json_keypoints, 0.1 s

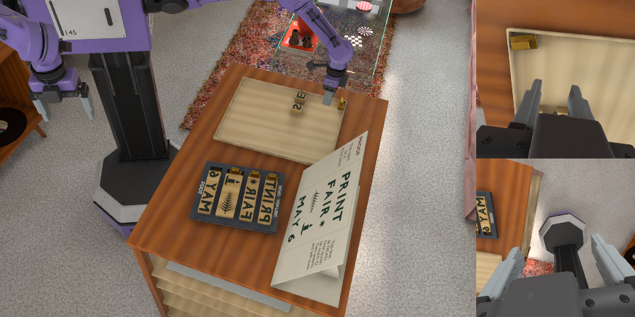R 489 -1 412, 0 0 -100, 0 -100 0, 94. L 154 769 85, 0 -1 -100, 87 -49 0, 38. Base. Camera 1226 340 1156, -61 6 -79, 8 100 1
{"right": {"points": [489.0, -0.8, 532.0, 489.1, 56.2, 412.0, 489.0, -57.8, 412.0]}, "left": {"points": [154.1, 769.9, 204.7, 179.6, 755.1, 84.8, 128.6, 783.4, 84.6]}, "base": [0.0, 0.0, 0.000]}

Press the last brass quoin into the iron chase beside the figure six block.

{"right": {"points": [489.3, -0.8, 532.0, 489.4, 56.2, 412.0, 489.2, -57.8, 411.9]}, "left": {"points": [119.2, 817.2, 205.0, 147.5, 808.2, 85.0, 91.6, 826.8, 84.9]}, "base": [0.0, -0.2, 0.000]}
